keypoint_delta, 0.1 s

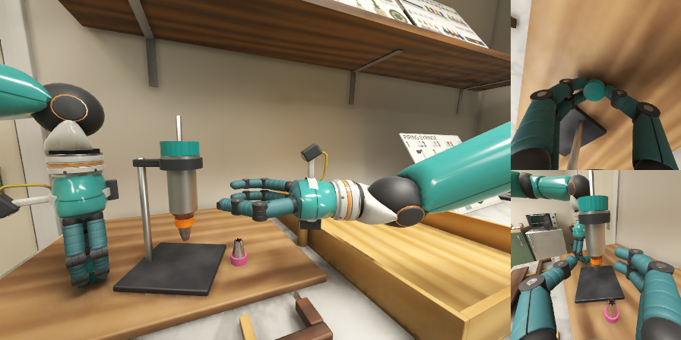R -32 82 276, -99 1 11, 11 0 99, 54, tips 0 -36 146, 12 35 146, -12 35 146. L -257 188 258, 0 100 0, -67 0 74, 23, tips 0 20 145, 12 -21 147, -12 -20 147. Base. Head -10 8. Camera 225, 0 14 99, 100 0 0

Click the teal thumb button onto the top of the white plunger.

R500500500499500496501500504t500500499i500500500m500500500 L500490500510500489490500511t500487495i500510497m500511496 B500500500 E500500
